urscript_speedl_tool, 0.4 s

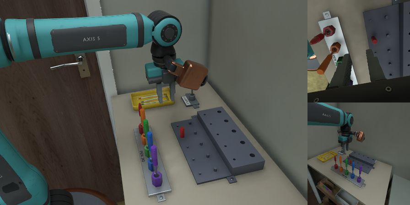R 6 429 663, -1 100 1, 98 1 22, 28. Camera 597, -4 56 83, 100 8 0

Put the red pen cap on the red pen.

speedl(in_tool([-0.029, 0.056, 0.183, 0.00, 0.00, 0.03]), a=5)
rq_move(191)
